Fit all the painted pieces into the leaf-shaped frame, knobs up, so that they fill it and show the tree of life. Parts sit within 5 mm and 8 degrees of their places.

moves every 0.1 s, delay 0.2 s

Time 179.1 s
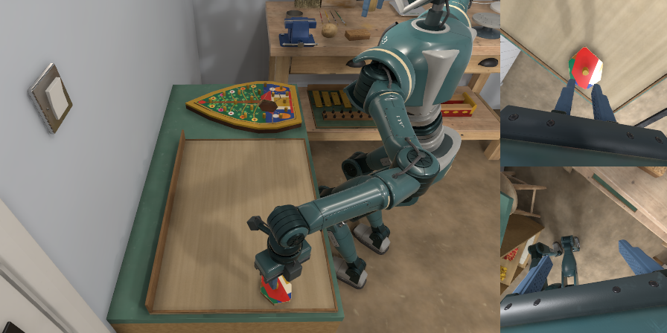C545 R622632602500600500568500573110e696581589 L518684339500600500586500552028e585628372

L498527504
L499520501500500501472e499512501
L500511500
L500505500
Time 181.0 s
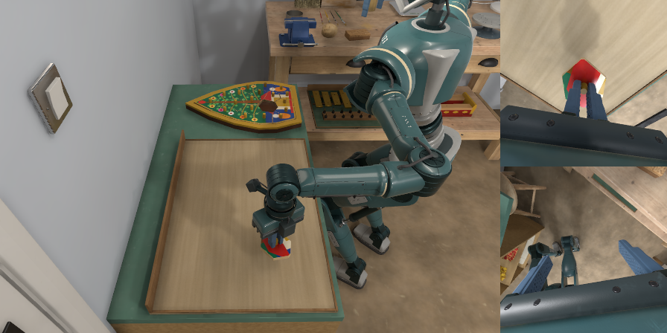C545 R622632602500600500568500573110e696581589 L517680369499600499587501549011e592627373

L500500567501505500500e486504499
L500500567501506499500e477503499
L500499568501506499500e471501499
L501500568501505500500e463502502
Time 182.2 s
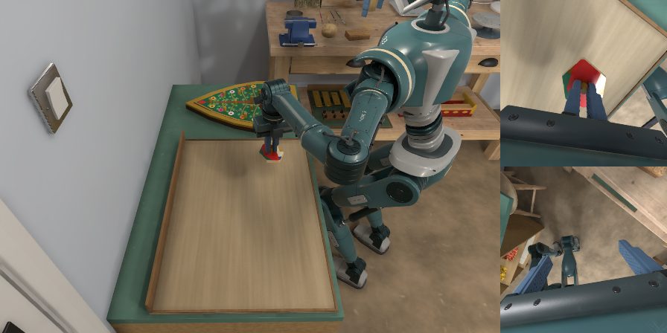C545 R622632601500600500568500573110e696581589 L517681452499600499596501528011e541624385

L500499566501505500500
L500500566500506500500
L500500566501506500500e462492565
L500499566501505500500e470490567
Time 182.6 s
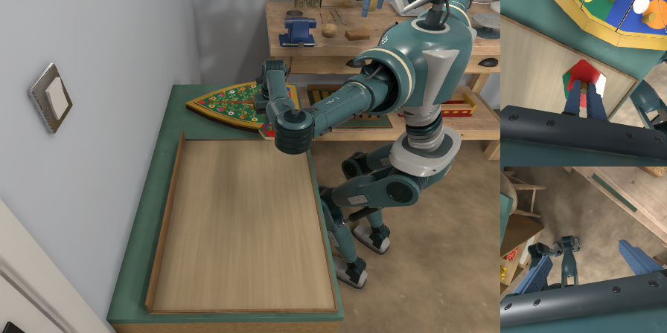C545 R622632602500600500568500573110e696581589 L517681480500600500598500520011e518621409

L500499566501504500500e477494566
L500501564501503501500e485498567
L500507559501502501500
L499513552
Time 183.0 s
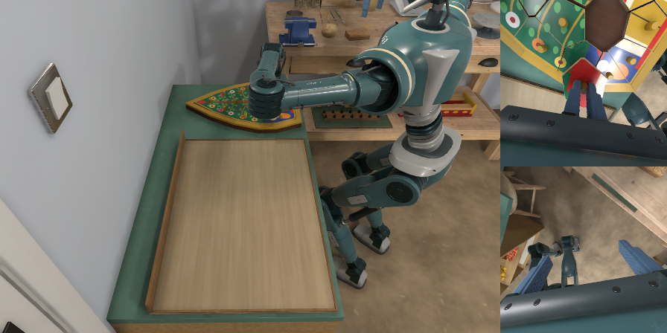C545 R622632602500600500568500573110e696581589 L517680508500600500599500514011e507619437

L499516532
L499517514
L499511502500500500500
hold
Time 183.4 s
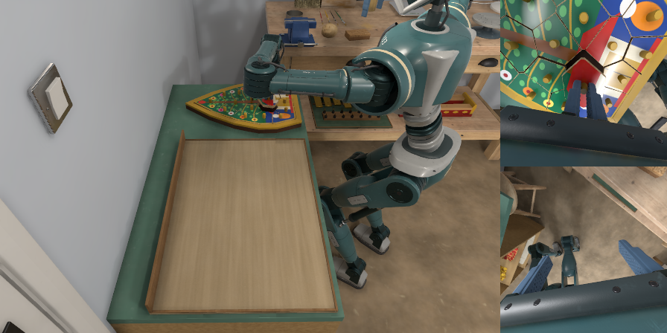C545 R622632602500600500568500573110e696581589 L517686526500600500599500512011e506621452

hold
L499500499
hold
hold
L499501501
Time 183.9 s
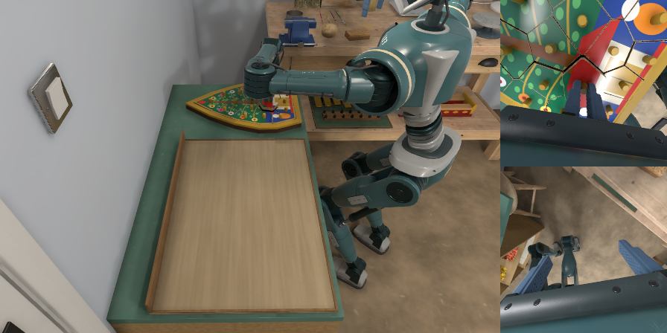C545 R622632601500600500568500573110e696581589 L517688526500600500599500512011e506622452

L498502501500499500500
L499504501
L500505500
L500506500
L500506500
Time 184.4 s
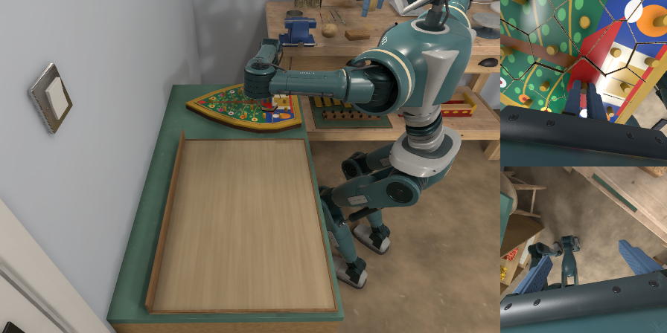C545 R622632601500600500568500573110e696581589 L517689526500600500599500513011e506622453

L500506500
L500505500
L500504500
hold
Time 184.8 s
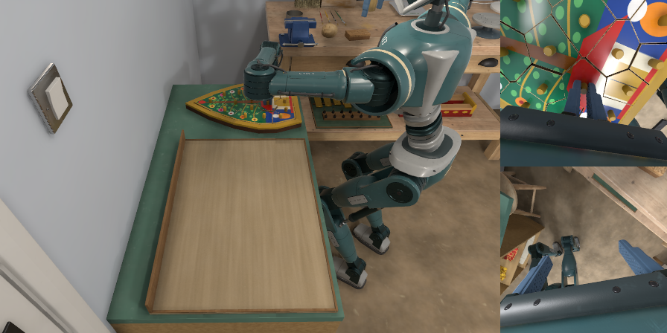C545 R622632602500600500568500573110e696581589 L517692526500600500599500513011e506623453

L500501500
hold
hold
L500500500500500500517
hold
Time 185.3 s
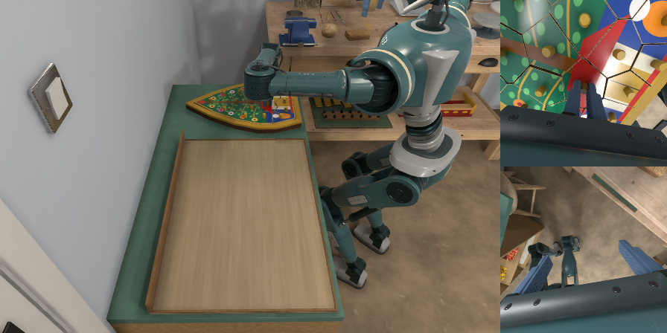C545 R622632601500600500568500573110e696581589 L517692526500600500599500513011e506624453

hold
hold
L500496500
L500489499
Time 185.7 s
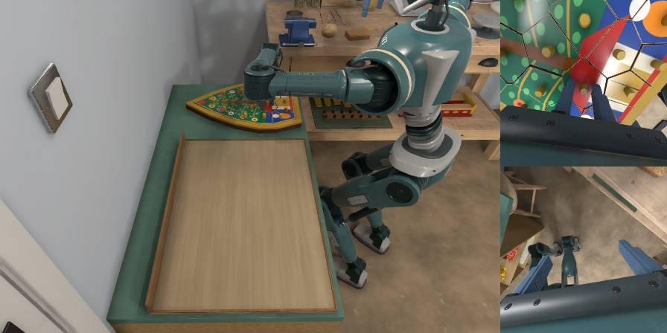C545 R622632601500600500568500573110e696581589 L517692526500600500599500513028e506624453

L500476497
L500461492
L500452483
L500451471e502479467
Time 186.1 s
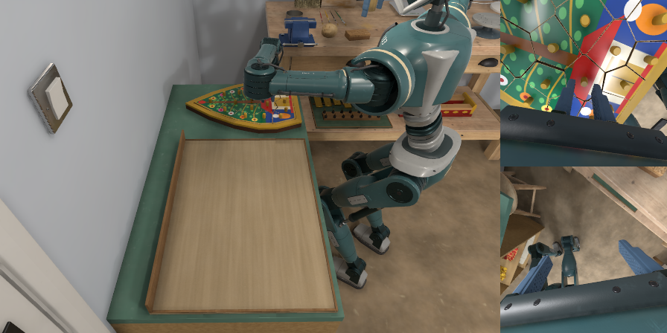C545 R622632602500600500568500573110e696581589 L517683524499600500599501513028e506620451

L499457458500500499540e505483457
L499468447500500499540e509491447
L499481441499500500540
L499490437499500500540
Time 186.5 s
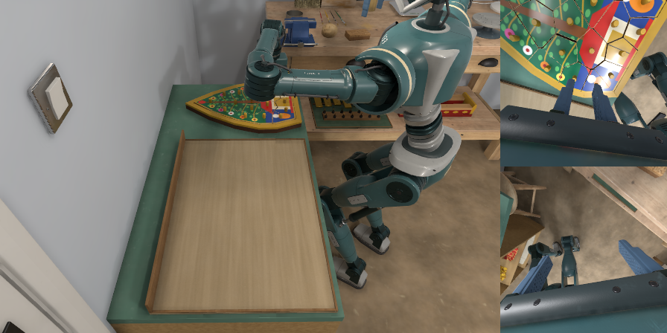C545 R622632602500600500568500573110e696581589 L516664505500600501599500513044e508613433

L499496436499500499540
L499500435500500499532
L499501438
L499501441499500500500
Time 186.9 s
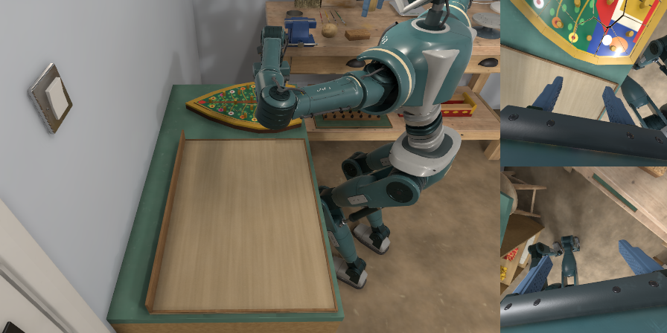C545 R622632601500600500568500573110e696581589 L516662482500600501599500513075e519618407

L499501452
L499500468
L500500482
L500501493
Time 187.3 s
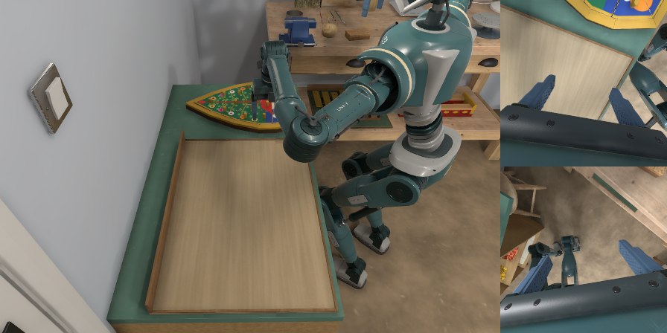C545 R622632601500600500568500573110e696581589 L516662462500600501599500513089e533623391

hold
hold
hold
hold
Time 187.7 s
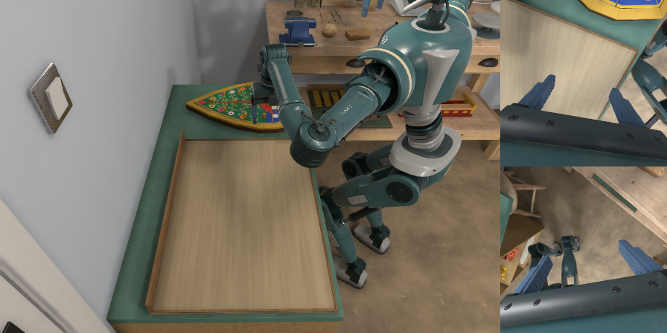C545 R622632602500600500568500573110e696581589 L516663460500600500599500513089e535624389

hold
hold
hold
hold
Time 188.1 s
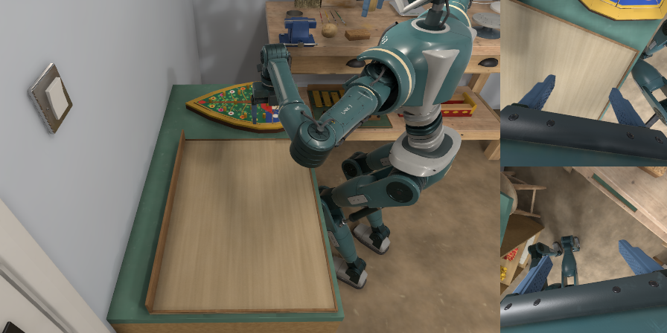C545 R622632601500600500568500573110e696581589 L516663460500600500599500513089e535623390

hold
hold
hold
hold
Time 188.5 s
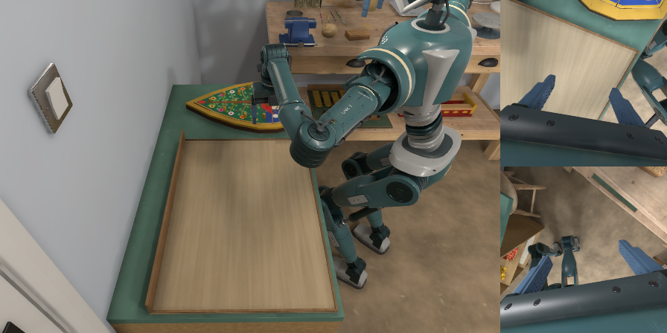C545 R622632601500600500568500573110e696581589 L516663460500600500599500513089e535623390

done
